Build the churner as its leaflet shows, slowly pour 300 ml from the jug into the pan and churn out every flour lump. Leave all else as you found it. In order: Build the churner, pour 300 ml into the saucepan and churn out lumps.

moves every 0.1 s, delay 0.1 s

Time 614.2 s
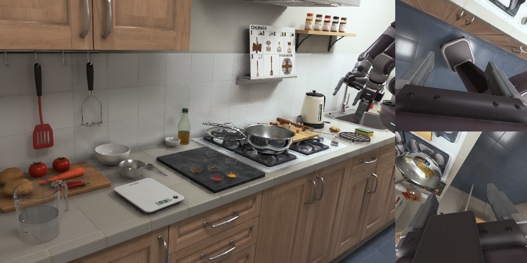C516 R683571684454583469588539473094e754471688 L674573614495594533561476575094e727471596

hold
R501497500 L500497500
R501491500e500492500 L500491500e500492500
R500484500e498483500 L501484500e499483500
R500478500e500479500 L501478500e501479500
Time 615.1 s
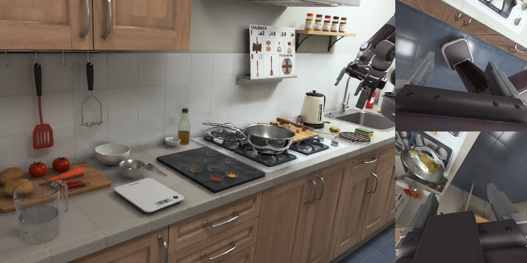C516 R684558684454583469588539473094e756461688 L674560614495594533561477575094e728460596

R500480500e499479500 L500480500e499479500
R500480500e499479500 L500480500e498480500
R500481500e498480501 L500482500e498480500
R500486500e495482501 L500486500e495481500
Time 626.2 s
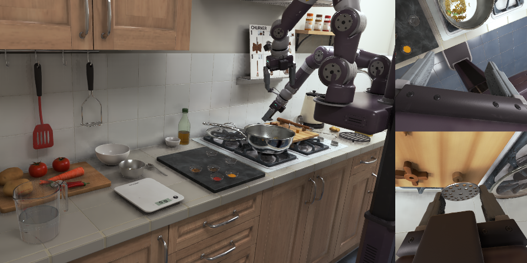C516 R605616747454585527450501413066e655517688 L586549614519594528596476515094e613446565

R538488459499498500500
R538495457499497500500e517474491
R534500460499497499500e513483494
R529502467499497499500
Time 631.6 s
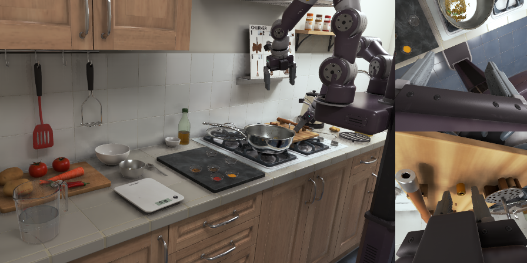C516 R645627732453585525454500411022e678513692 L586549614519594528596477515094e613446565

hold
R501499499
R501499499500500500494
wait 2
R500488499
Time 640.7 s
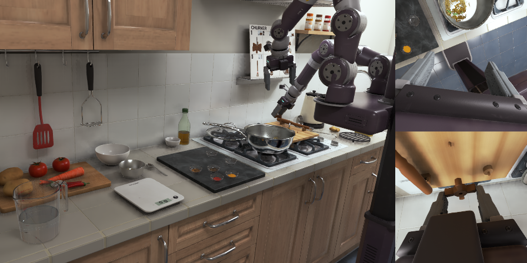C516 R621611754464584540426500433056e661510690 L586549613519594528596476515094e613446565

R515491450
R515497448e512491462 Le499499500
R514502451e513498462 Le498499501
R512503457e511500468 Le499499502
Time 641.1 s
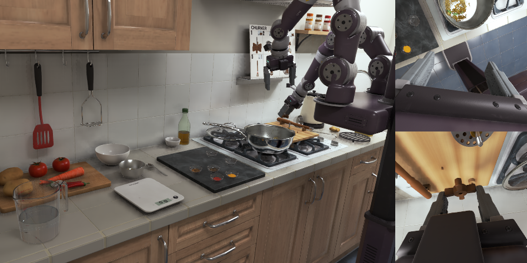C516 R626607734464584540426500433056e664501676 L586549613519594528596476515094e613446565

R509503468e508498478
R506502479
R503501488
hold
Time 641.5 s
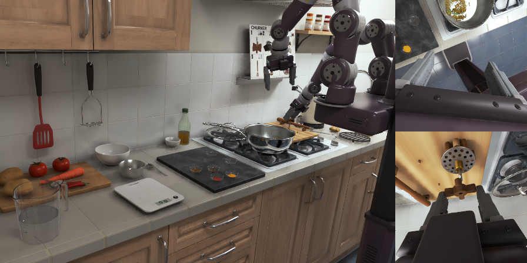C516 R629608720465585539426500433056e668500665 L586549613519594528596476515094e613446565

R501500498
hold
hold
R501501499
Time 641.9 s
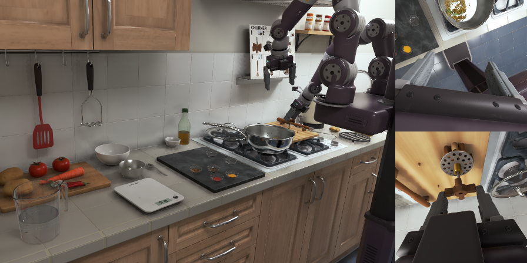C516 R629608719465585539426500433056e668500664 L586549614519594528596476515094e613446565

R500503500
R500505500
R500506499
R501508499
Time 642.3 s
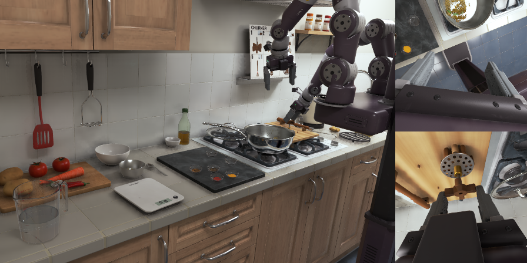C516 R629611719465585539426500433056e667502665 L586549613519594528596476515094e613446565

R501511499
R501512499
R501510499
R501505499
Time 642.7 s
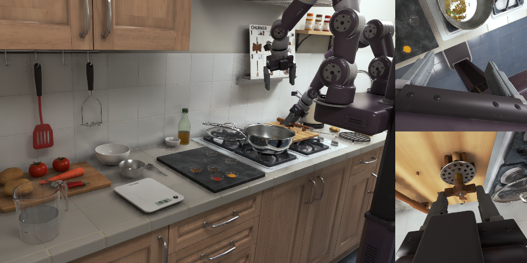C516 R629616719465585539426500433056e667506665 L586549613519594528596476515094e613446565

hold
hold
R500499499500500500515
hold
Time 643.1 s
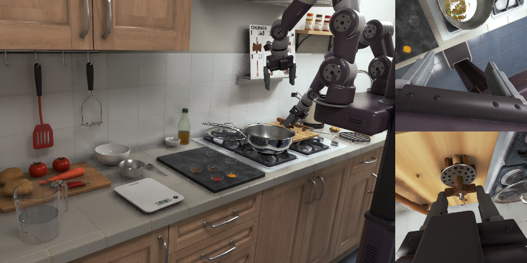C516 R629617719465585539426500433058e667508665 L586549613519594528596476515094e613446565

R501499499
R501499499
R501497499
R501487499
R501477499501499500500
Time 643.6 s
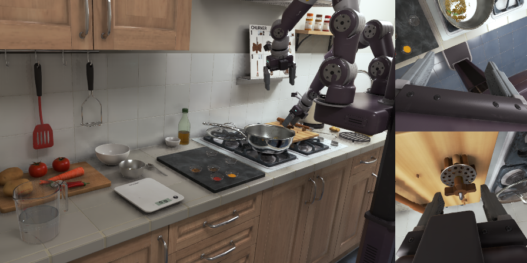C516 R629616719465585539426500433071e667508665 L586549613519594528596476515094e613446565

R501476502502495498500
R503482504503490495494
R504489507504484492500
R505494510506478489495
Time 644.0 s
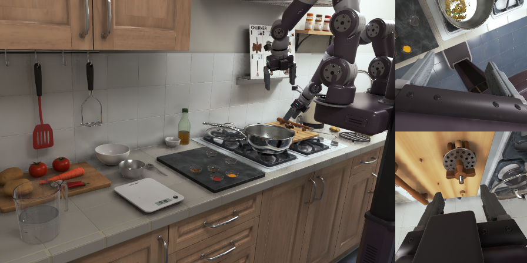C516 R630607720465585539431505427064e668499665 L586549613519594528596476515094e613446565

R506497512508474487500
R507496514509470486493
R509496515509466484500
R510496517510463483500
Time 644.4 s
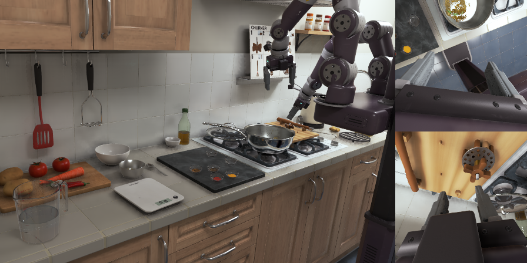C516 R632606726468588534467524409052e667496672 L586549614519594528596476515094e613446565

R509498518510460483500
R509499518510459484500
R509500519509457484500
R510500519508458485497
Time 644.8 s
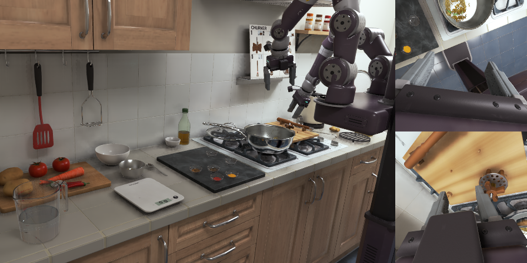C516 R637605733473592529532537413052e667493682 L586549613519594528596477515094e613446565

R510501519508458485500
R510501520509457485500
R510504519508457486500
R509505518506458487494
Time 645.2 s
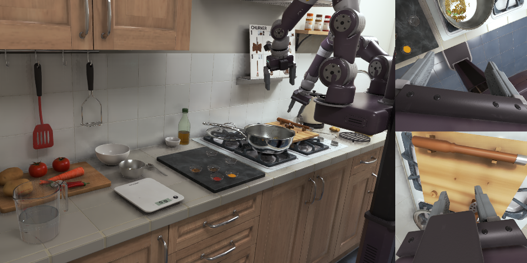C516 R642606742479595523585530456049e668497688 L586549614519594528596477515094e613446565

R509507517505461489500
R508507515504465491497
R507507513503469492500
R507506512502472493497
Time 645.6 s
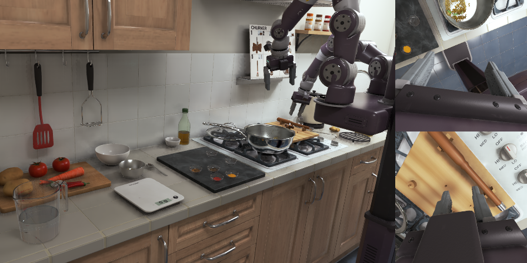C516 R646610749484597517598514515040e670505692 L586549614519594528596477515094e613446565

R506505509502476494500
R504505507502480495500
R503503506502485496500
R503502504502488497500
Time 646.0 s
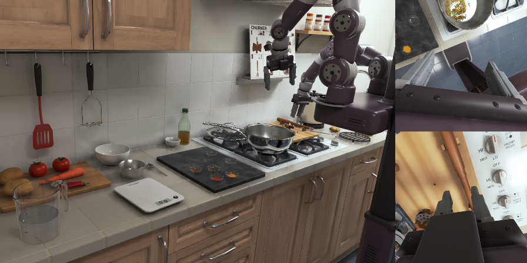C516 R649613754488598514584503554037e671514694 L586549614519594528596477515094e613446565

R502502502501492498500
R501500502501495499500
hold
hold
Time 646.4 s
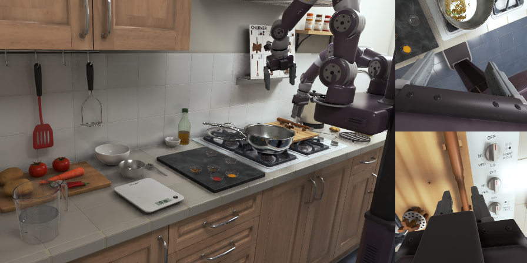C516 R649614756489598513578500563037e671515695 L586549614519594528596477515094e613446565

hold
hold
R501511497
R502522497
R502523497500499500500
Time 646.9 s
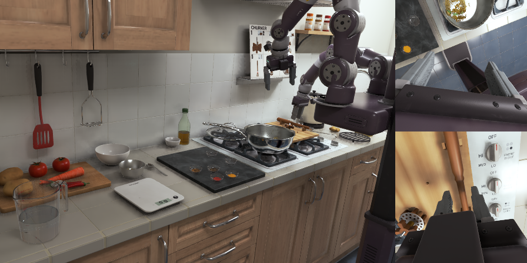C516 R650619755489598514578500563037e671520695 L586549613519594528596477515094e613446565

R501518498
R501514498
R500510498
R500504498
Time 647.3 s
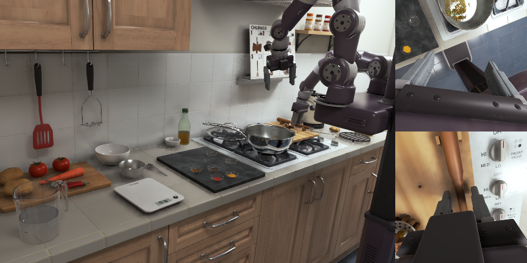C516 R650626755489599513577500564037e671525695 L586549614519594528596477515094e613446565

R500501498
hold
R500499499500500500469
hold
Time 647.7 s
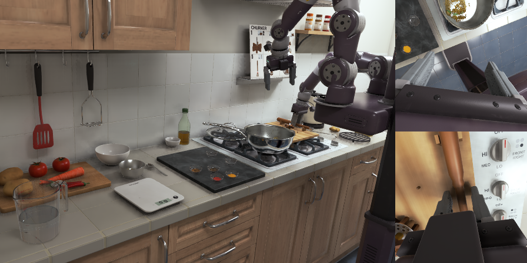C516 R650627755489598513577500564037e671526695 L586549614519594528596477515094e613446565

hold
hold
hold
hold
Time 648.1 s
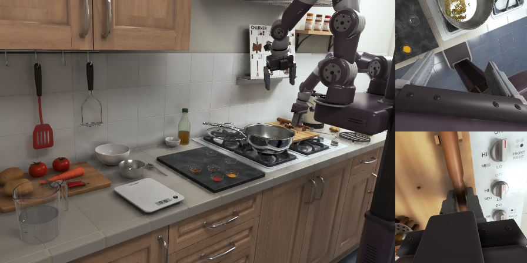C516 R650627755489598513577500564015e671527695 L586549614519594528596477515094e613446565

hold
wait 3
R501487498 L501500508503502499496
R500476497501501500500 L502501520506503498488
R498477496503504501500 L503503532509505497500
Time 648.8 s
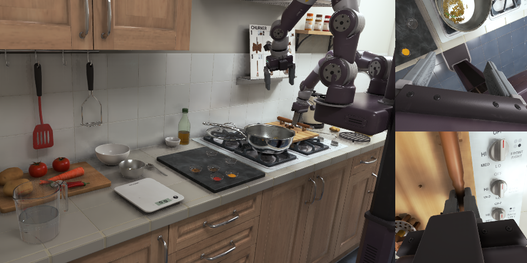C516 R650623755489598514577500563015e671524695 L586549617520593530596475513082e612447565

R496481494505507503500 L504504542512506497490
R495483491508512506500 L505506550514507497500
R494483489511515508500 L506507553515507498490
R495484488511513507500 L507508546514505499500
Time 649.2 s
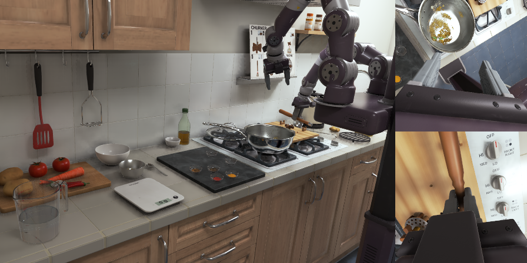C516 R648616753486595526586499552015e670511693 L589552636529586543595469499062e605450575

R495486489509510506500 L506507535512503499500
R496487490508510505500 L506506530511503499500
R497487492508508505500 L505506527509502500489
R497488492508503505500 L504506522508501500500
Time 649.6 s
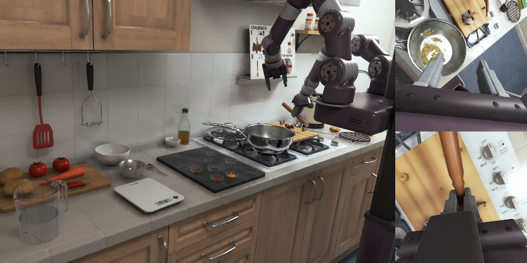C516 R645610749484589542593499536015e668501688 L593555653533578554594468488051e599455586

R498490490508499504500 L505505517507501500500
R498491488508498503500 L505505516506501501500
R498491489507499504500 L505506516506501501500
R497491491507499504500 L504506518506501501500
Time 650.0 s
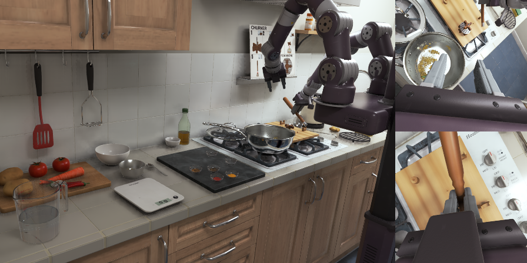C516 R643604746478581555593500536015e673507669 L595558662534572560594470483051e597461593

R499491492508499503500 L504507517506500501488
R499491492508499503500e506504481 L505508516505500501500
R496490491508498504500e502497488 L505508515505500501500e499506508
R494489490508497505500e500492493 L506509515505500502500
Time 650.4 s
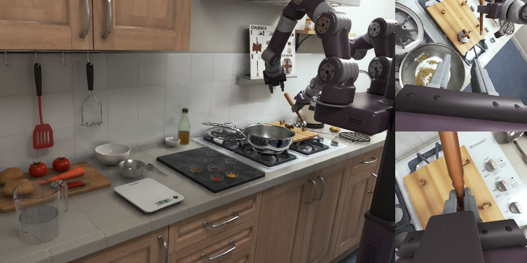C516 R642600743475574563593500538015e676510661 L597562669534568565594472481039e597464597

R495489490508498504500e499490496 L506509515505500502500
R495488491508499504500e498490497 L506510515506500501487
R493484488513498507500 L509518521508500503500
R491477483519496510500 L515529530510499506486
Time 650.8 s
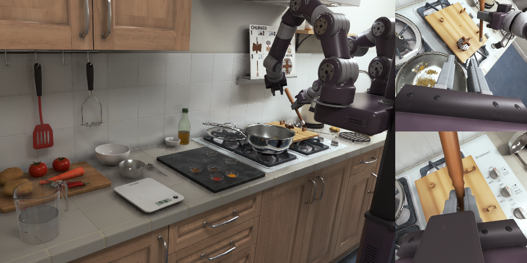C516 R640595740468562571592500540015e676506658 L600567677532563570595476478026e597470603

R490472479523496512500 L519538529510498508500
R489472478524495513500 L520544522509497510495
R490477479523495513500 L518542513506496510500
R490484479522495514500 L515537504504496509495
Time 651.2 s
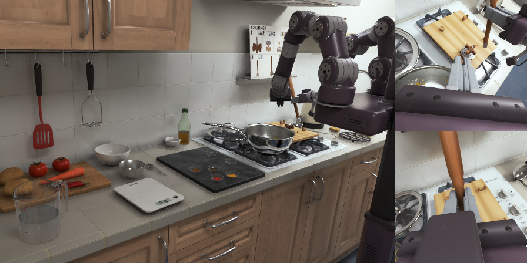C516 R634583730455525586588500547015e673505656 L609586689522557579597492479004e604490617

R492490480520496513500 L511527499502497507500
R493494481518497512500 L507519497501498505500
R494496484515497510500e484528515 L504510497
R496498486513497507500
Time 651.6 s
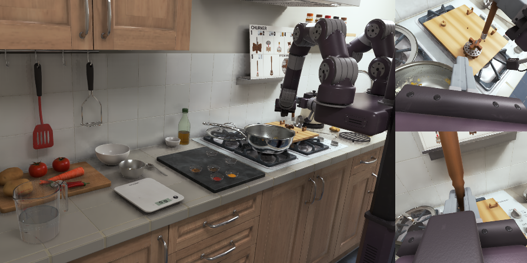C516 R631580723449496586586501551015e670515657 L613595689515556581598499482000e608497620

R498499491509498505500e491518509 L500500498
R499499494505499503500e493511506
R499499496503500502500
hold
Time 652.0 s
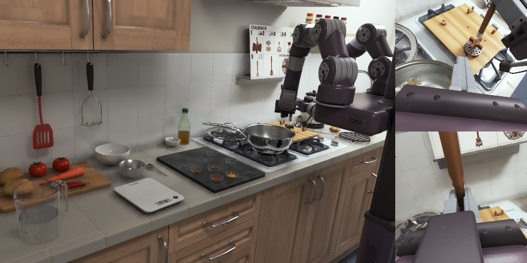C516 R630580720447483583585500553015e666522662 L613596689515556581598499482000e608497620

R500499498500500500500
hold
hold
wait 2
L501498498
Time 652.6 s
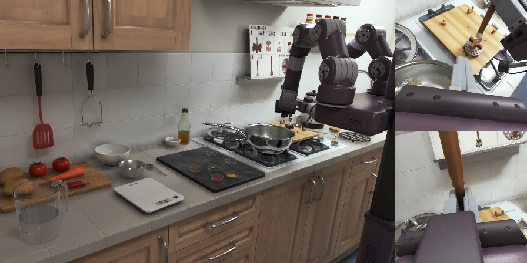C516 R629580720448483583585500553015e665523662 L613596689515556581598499482000e608497620

hold
hold
L499498506500503499500
L498496516500506497500
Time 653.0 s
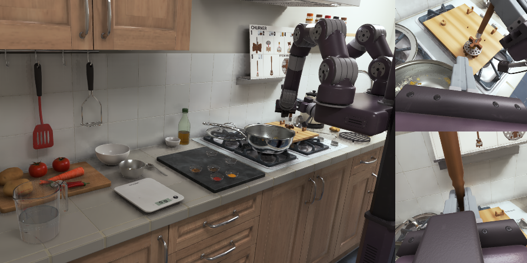C516 R630580720448483583585500553015e665522662 L613595689516556581598499481000e608497620

L494495524500509496500
L488496527499511497500
R500498499 L476499526496512500500
L467502522494512503500
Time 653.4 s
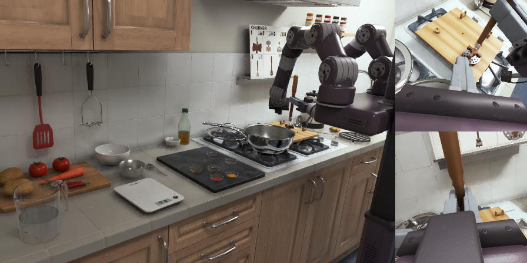C516 R629580720448483583585500553015e665522662 L610594700530557577594494467000e603500623

L464504514494509505500
L467505507495505506500
L475503503497502505500
L484501501498501503500
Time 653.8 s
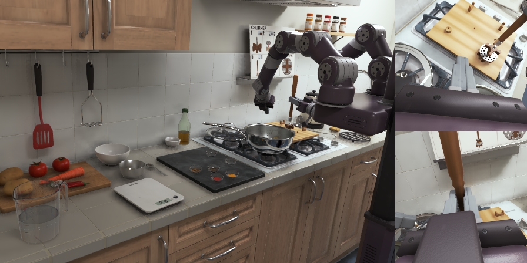C516 R629580720448483583585500553015e666522662 L595597707534565568590498456000e593505626

L492500500499501502500
L497499499500500501500
hold
hold
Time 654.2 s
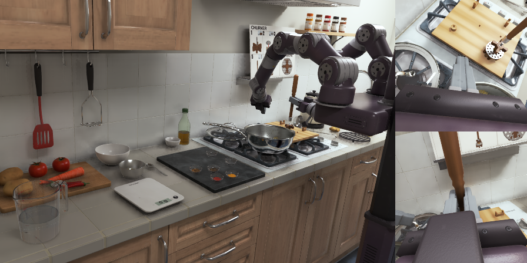C516 R630580720448483583585500553015e666522662 L592597708533567566590500456000e591506627

R501501498
R501502498e496503505
R501502498e497503505
R501503498
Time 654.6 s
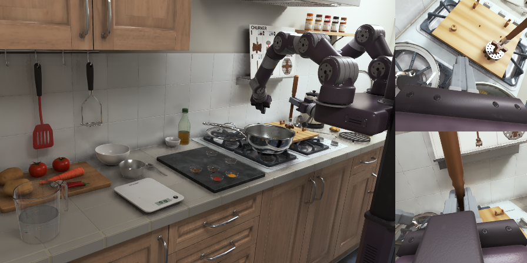C516 R630581720448483583585500553015e665523663 L592597708533567567590500456000e591506627

R501503498
R501503498
R500503498
R500503498
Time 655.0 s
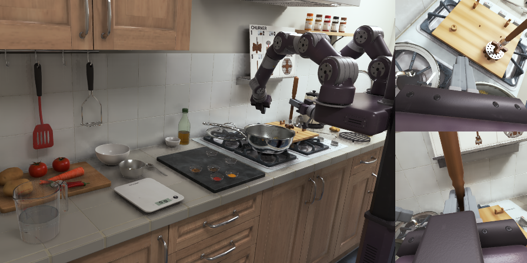C516 R630583720448483583585500553015e665525664 L592597708533567566590500456000e591506627

R500504499
R500504499
hold
hold
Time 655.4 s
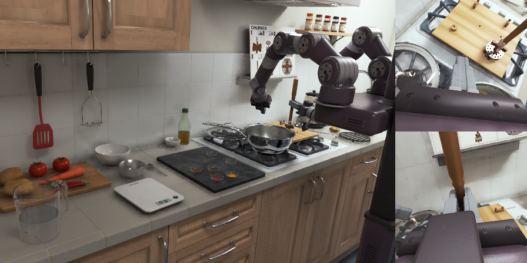C516 R630585720448483583585500553015e665527664 L592597708533567566590500456000e591506627

hold
R501499499500500500529
hold
hold
hold
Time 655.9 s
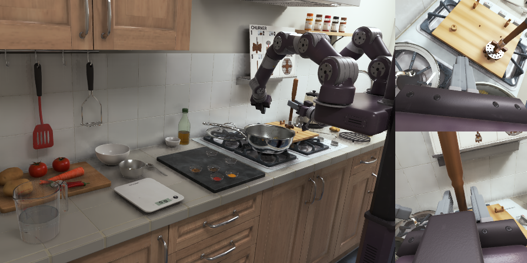C516 R630585719448483583585500553044e665527664 L592597708533567566590500456000e591506627

R500496499498500499500
R499490499495500496500
R499484499492500494505
R498478500489500492500 L501499498
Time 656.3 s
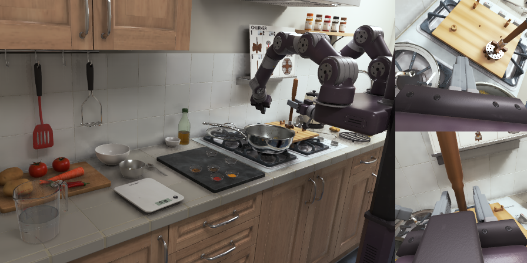C516 R630583720447487584585500553044e665523663 L592597708533567566590500456000e591506627

R498475501485500489500
R498476501482500487500
R499479500479500486500
R500482499478500485500
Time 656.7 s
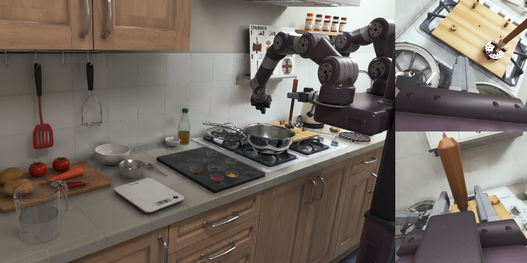C516 R629574721447514584585500553049e667499659 L592597708533567566590500456000e591506627

R500486499478500484500
R500489499478500484500
R500492499477500484500
R501496499477500483500
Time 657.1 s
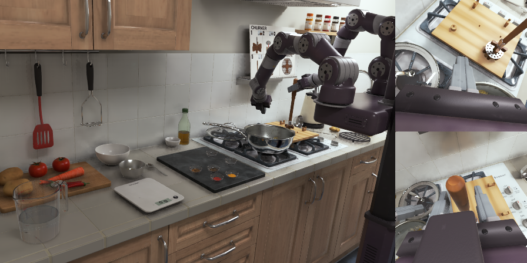C516 R629568720454551573585500553049e672477652 L592597708533567566590500456000e591506627

R502499498479500485500
R501499498481500487500
R501499497483500488500
R501501496482500487500
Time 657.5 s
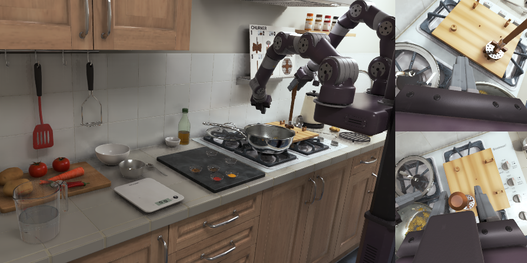C516 R629567720468580551585500553049e672469651 L592597708533567567590500456000e591506627

R503503496480500486500
R503503496480500486500
R503503496481500486500
R503503496484500488500
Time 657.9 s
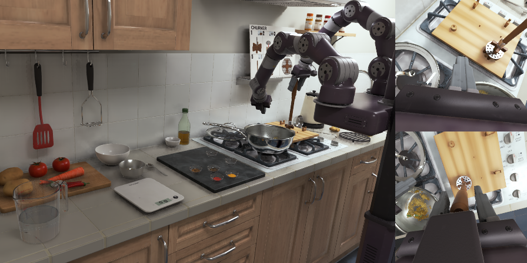C516 R630568719484596524584500554049e668470658 L592597708533567567590500456000e591506627

R502503496487500491500
R502502496491500493500
R502501497494500495500
R501500497496500498500
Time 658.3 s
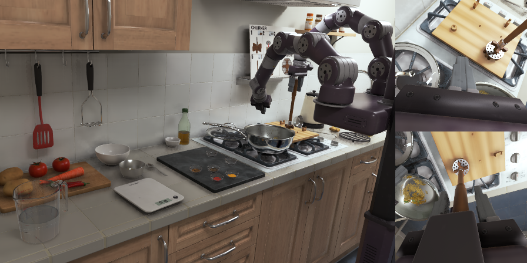C516 R631570718498600503584500554049e664476665 L592597708533567567590500456000e591506627

R500499498
hold
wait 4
R500499498
hold
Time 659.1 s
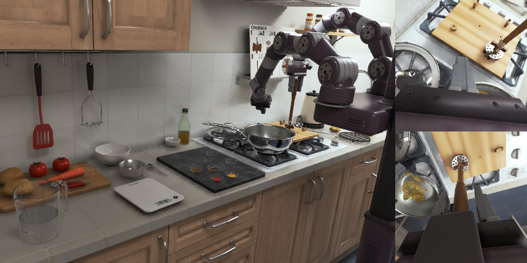C516 R631570717500600500584500554049e663477667 L592597708533567566590500456000e591506627

hold
R500499497500500499483
R500499497500497499500
R500499498500481500500
R501499498500463501500
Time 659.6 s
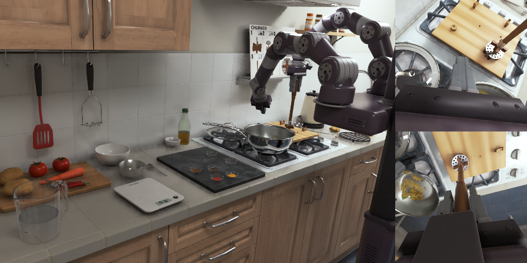C516 R631570717501600500577500564032e663477666 L592597708533567566590500456000e591506627

R501499498500455501500
R501499498500454500500
R500499498500454500500
R500499498500454500500
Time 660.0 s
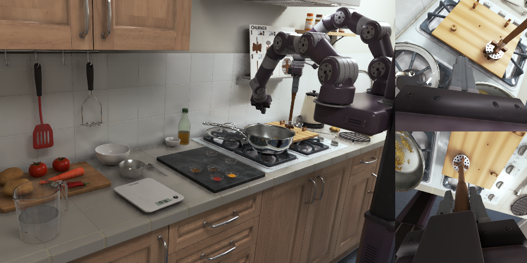C516 R631570717500600500527500596032e663477666 L592597708533567566590500456000e591506627

R500499499500453500500
R500499499500454500500
R501499498500454500500
R501499498499456500500
